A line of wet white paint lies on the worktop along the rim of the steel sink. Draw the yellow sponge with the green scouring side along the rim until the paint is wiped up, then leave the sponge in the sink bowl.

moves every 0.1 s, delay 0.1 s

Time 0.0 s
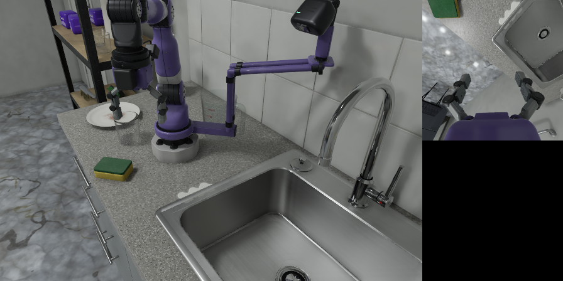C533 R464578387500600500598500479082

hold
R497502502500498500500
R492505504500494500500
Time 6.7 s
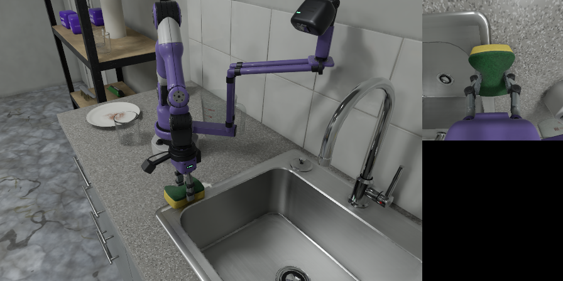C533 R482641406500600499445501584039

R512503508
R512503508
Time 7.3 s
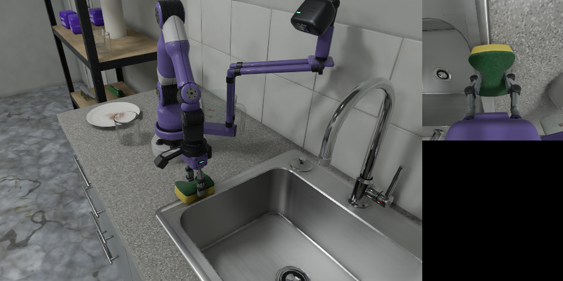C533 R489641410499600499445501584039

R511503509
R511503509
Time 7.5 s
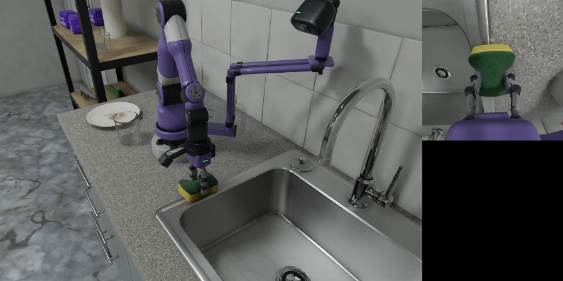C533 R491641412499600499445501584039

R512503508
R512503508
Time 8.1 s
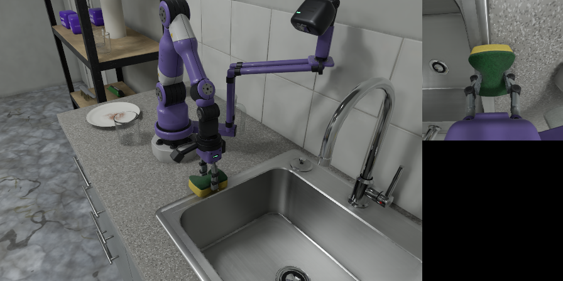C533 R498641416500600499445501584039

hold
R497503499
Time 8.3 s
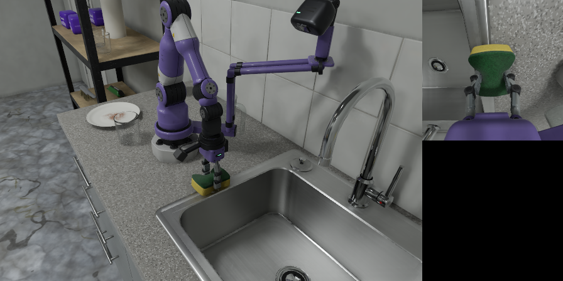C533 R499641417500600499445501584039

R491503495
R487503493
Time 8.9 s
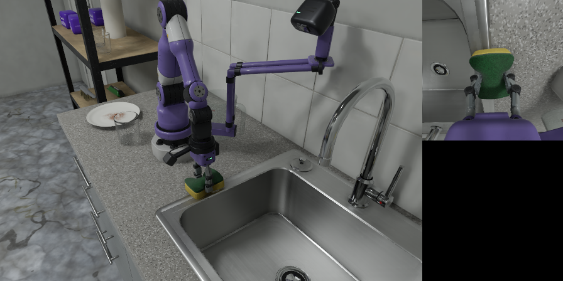C533 R493641413501600500445500584039

R485502491
R485502491
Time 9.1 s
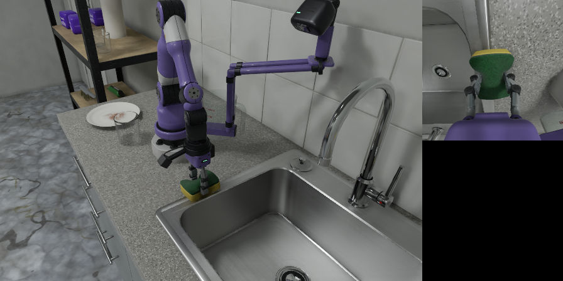C533 R490641411501600500445501584039

R485503491
R485503491
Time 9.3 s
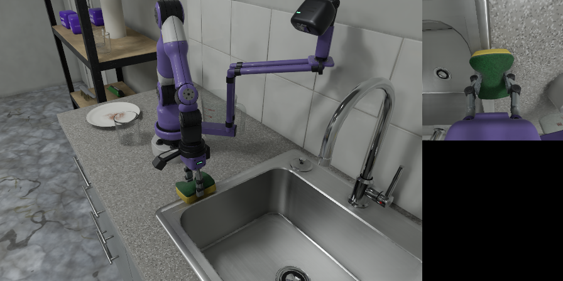C533 R487641409501600500445500584039

R485502491
R485502491
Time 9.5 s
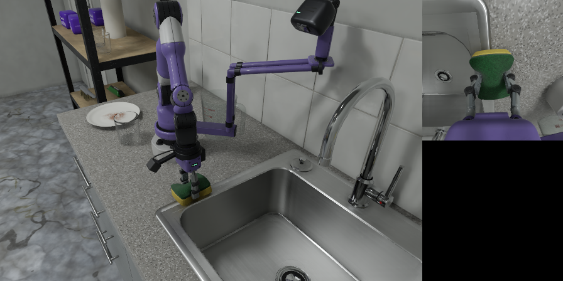C533 R484641407501600500445500584039

R486501492
R490490494
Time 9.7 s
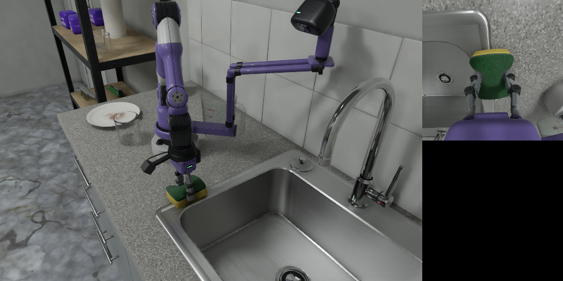C533 R481641405501600500445501584039

R496479495
R509473493
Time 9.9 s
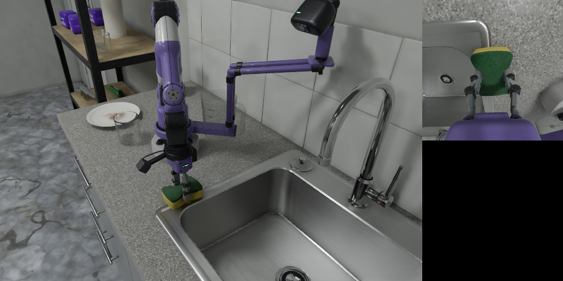C533 R479638404501600500445500584039

R522474489
R535483484
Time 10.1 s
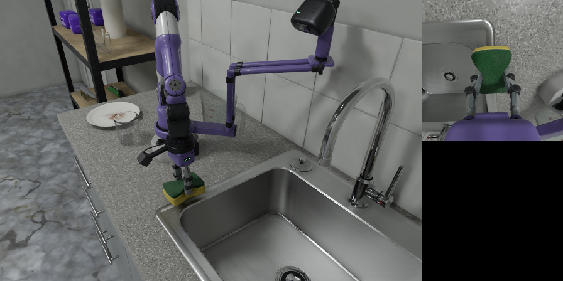C533 R482632403500600500445500584038

R544493481
R546499480
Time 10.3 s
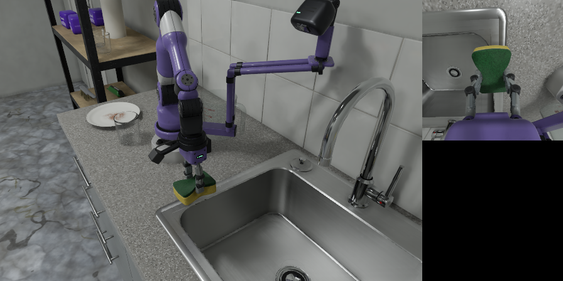C533 R491629399500600500445500584038

R544500481
R534499485
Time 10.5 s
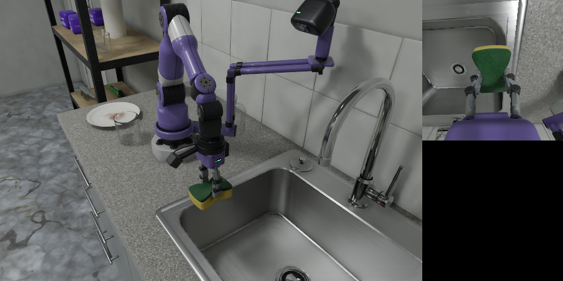C533 R501629395499600500445499584038

R521499491
R510499496
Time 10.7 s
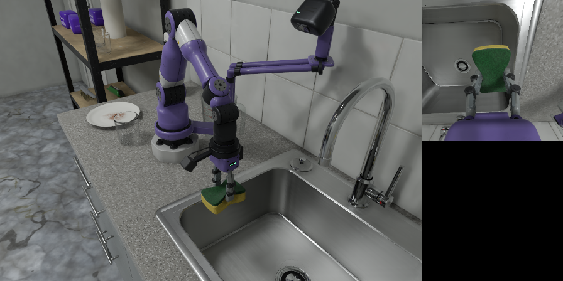C533 R507629392499600500445499584038

hold
hold
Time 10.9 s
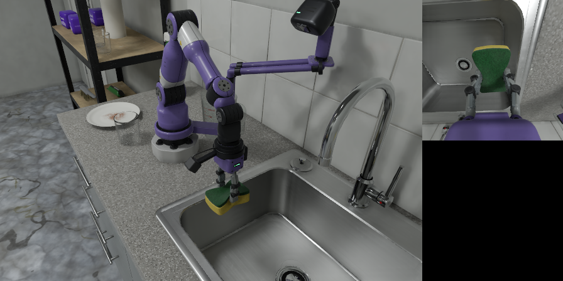C533 R509629392500600500445500584038

R500500499
hold
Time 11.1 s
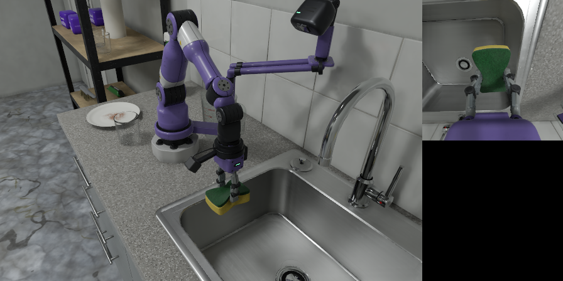C533 R509629392500600500445500584038

R500500502
R500500511
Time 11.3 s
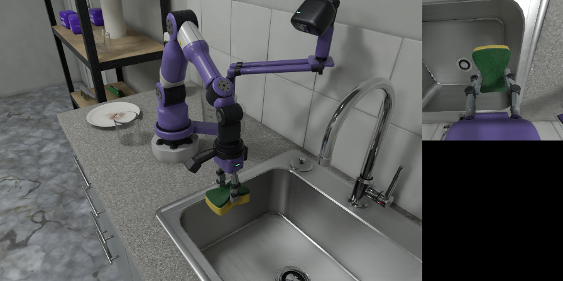C533 R509629391500600500445500584038

R500501523
R501502537
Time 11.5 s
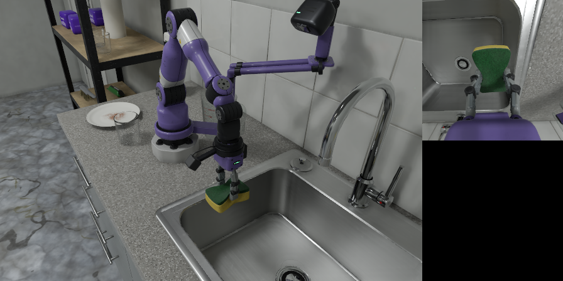C533 R509629395500600500445500584038

R501502548
R500503552
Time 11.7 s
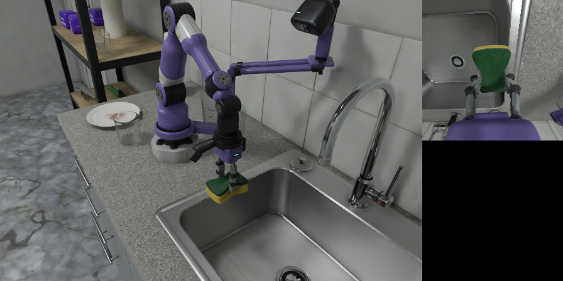C533 R509629404500600499445501584038

R500506550
R501515538
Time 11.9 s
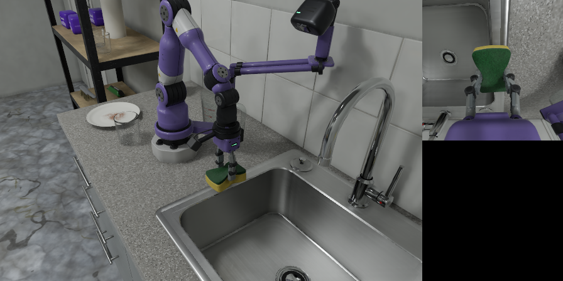C533 R508630415500600499445501584038

R500524524
R498525511
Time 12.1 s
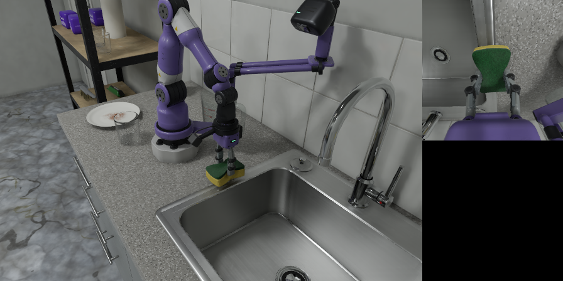C533 R509634422500600499445501584038

R497520501
R493512497
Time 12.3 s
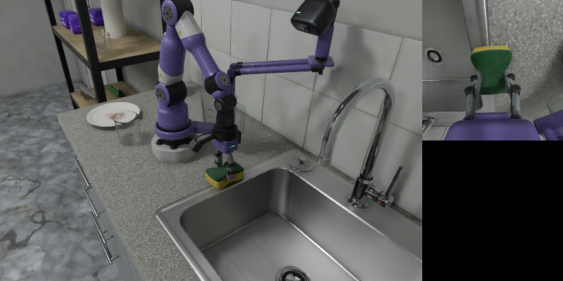C533 R508639424500600499445501584039

R490506495
R488504493501500500490
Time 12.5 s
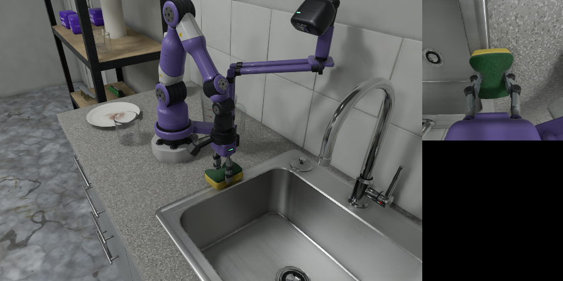C533 R507641423501600500445501584040

R487503493
R487503493500501501500
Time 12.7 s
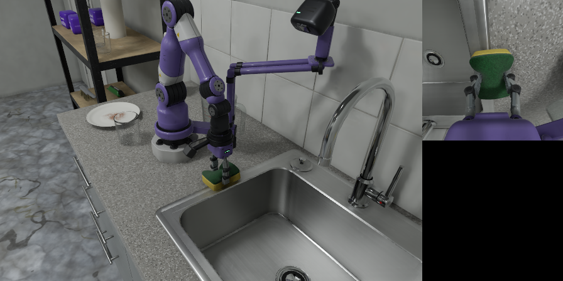C533 R504641421501600500445500583039

R488503493499501501510
R488503493500500502507
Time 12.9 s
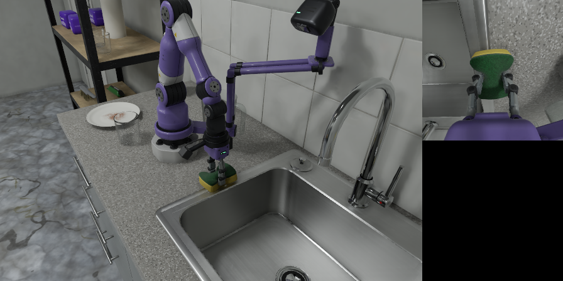C533 R502641420501600500446501584033

R487503493
R487503493500500501500
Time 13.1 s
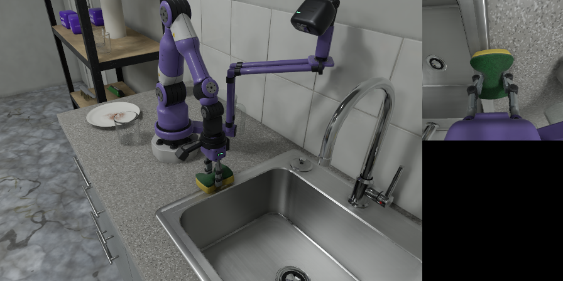C533 R500641418501600500445500584033

R488503493
R489498493
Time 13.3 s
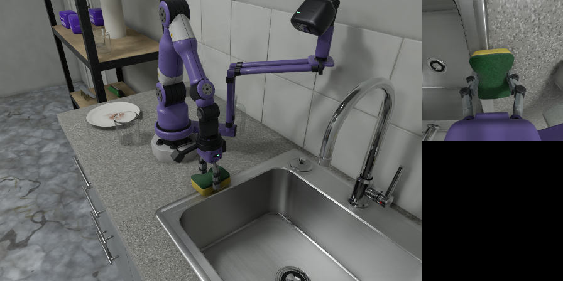C533 R497641417501600500445500584050

R490491494
R496481493499500501496
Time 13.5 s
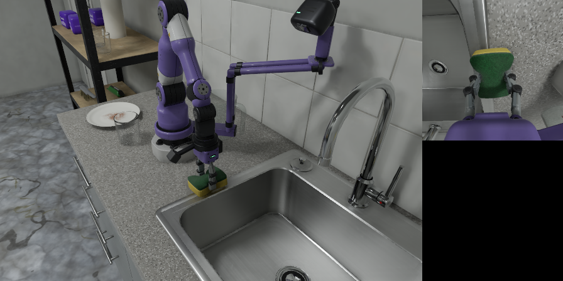C533 R495640415501600500445500584042

R503472491
R512475479500500500490
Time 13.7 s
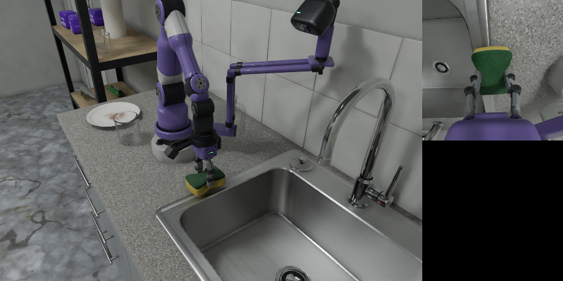C533 R495635414500600500445500584040

R520484466500500500490
R524492458500500500507
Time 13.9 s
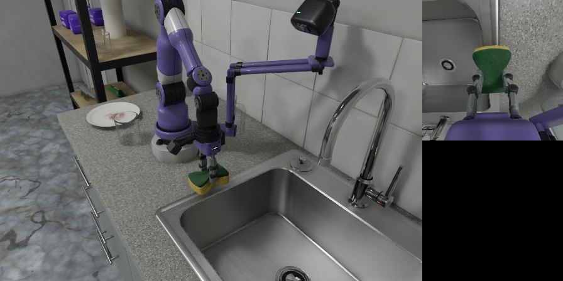C533 R498630408500600500445500584032

R525497458500500500500
R520500467
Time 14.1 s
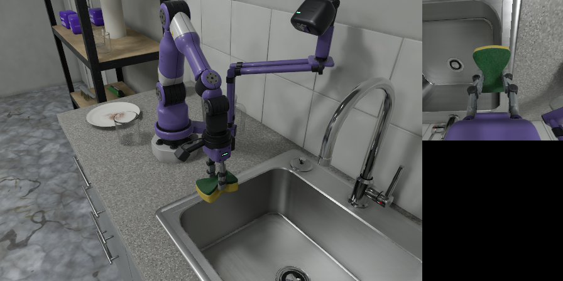C533 R504629399500600500445500584032

R513500478
R506499489
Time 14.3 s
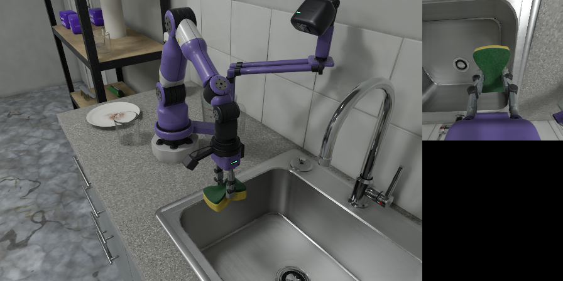C533 R508629393500600501445499584037

hold
hold
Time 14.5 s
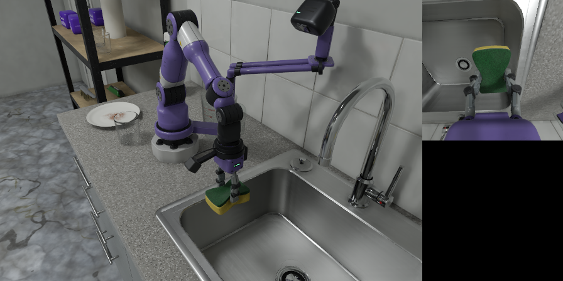C533 R509629392500600500445500584041

hold
R500500499
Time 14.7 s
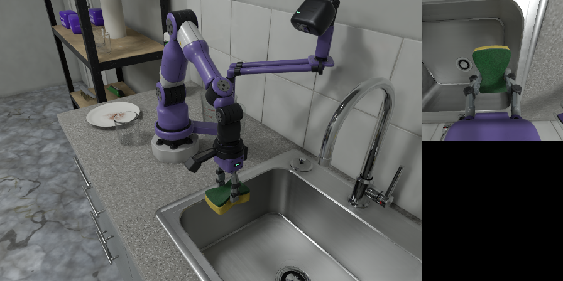C533 R509629392500600500445500584041

hold
R500500500
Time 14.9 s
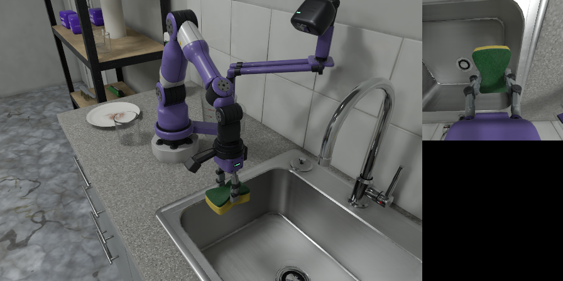C533 R509629391500600500445500584041

hold
hold
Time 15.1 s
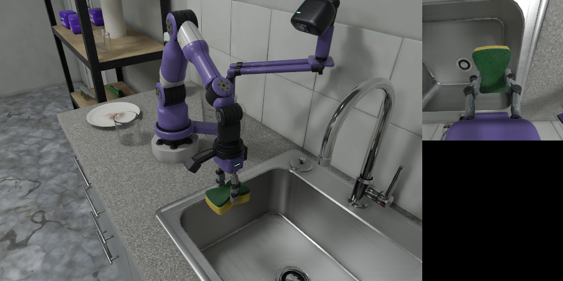C533 R509629391500600500445500584041

R506510496
R512522492
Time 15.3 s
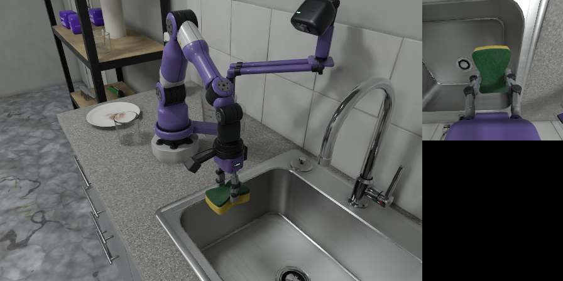C533 R509629391500600500445500584041

R515535490
R515546490
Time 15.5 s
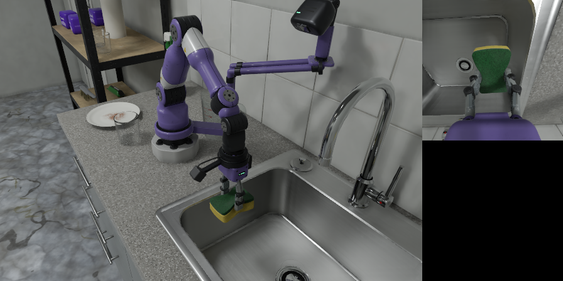C533 R512635389500600500445500584041

R510553494
R504555498
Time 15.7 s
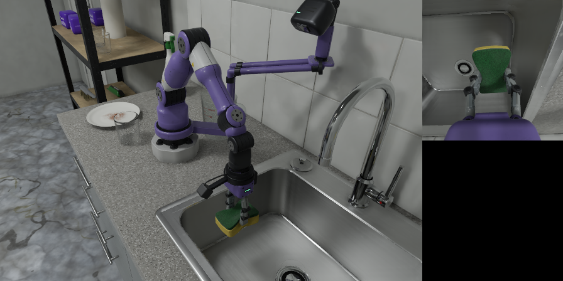C533 R515647387500600501445499584041

R501556499
R500555500
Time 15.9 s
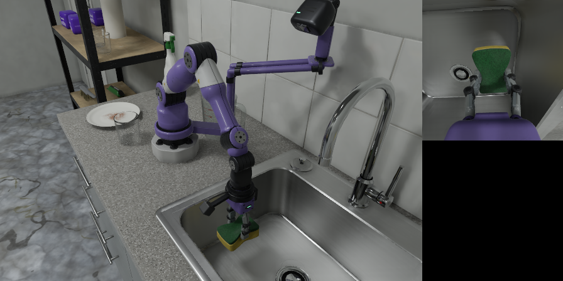C533 R515659387500600501445499584041

R500549500
R500541500
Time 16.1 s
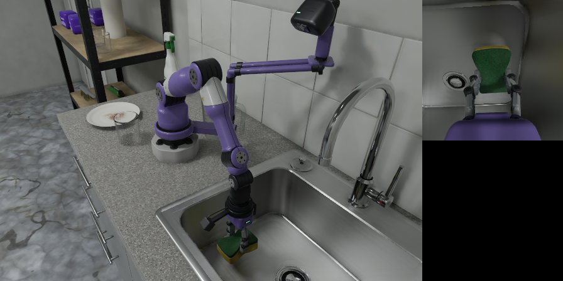C533 R515671387500600501445499584041

R500530500
R500519500
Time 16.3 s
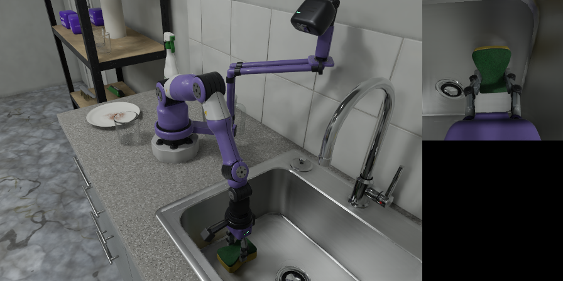C533 R515679387500600501445499584041

R500509500
hold
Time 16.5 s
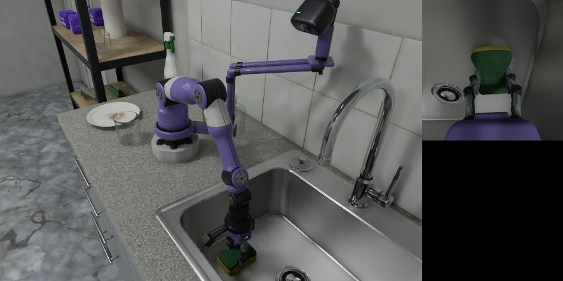C533 R516682387500600500445500584041

R500502501500500500497
hold
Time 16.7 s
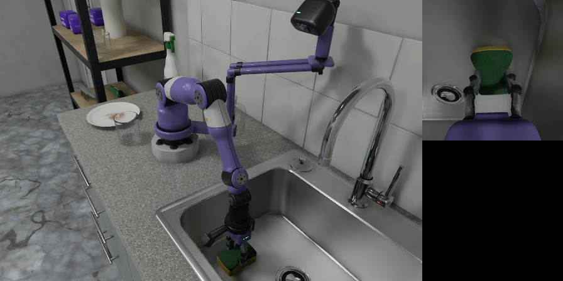C533 R516682387500600500445500584041

hold
hold
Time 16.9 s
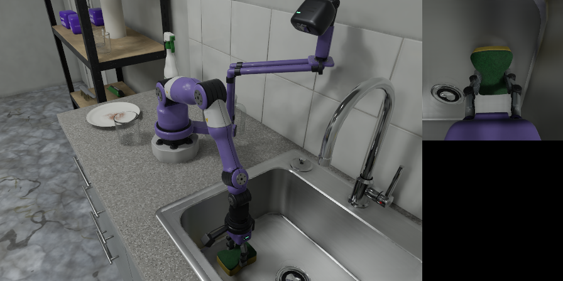C533 R516682387500600500445500584040

hold
hold
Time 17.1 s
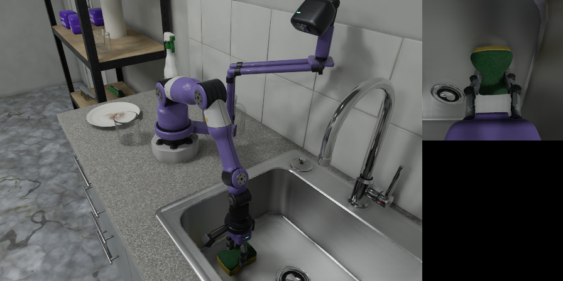C533 R516682387500600500445500584040

R499501500500500500540
R499500500500500500540
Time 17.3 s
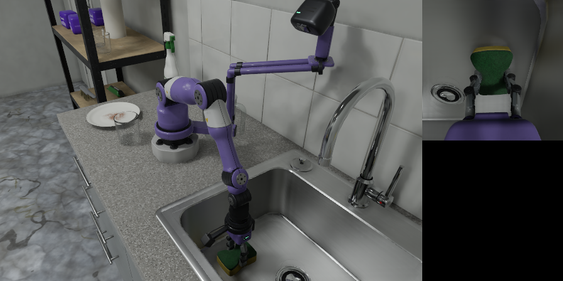C533 R516682387500600500445500584040

R500500500500500500540
R500500500500500500538
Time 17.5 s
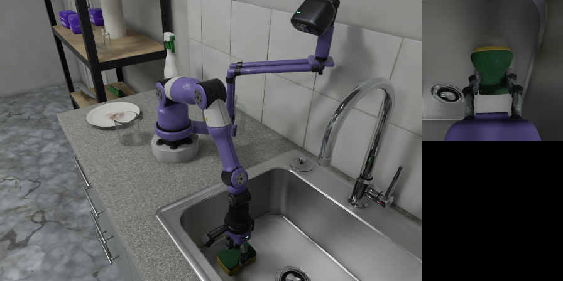C533 R515682387500600500445500584051

R500498500
R500496500
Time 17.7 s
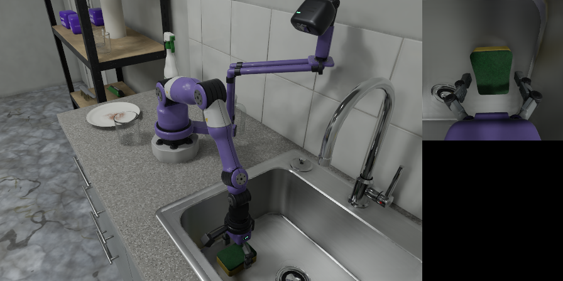C533 R515682387500600500445500584081

R500490501
R500482501
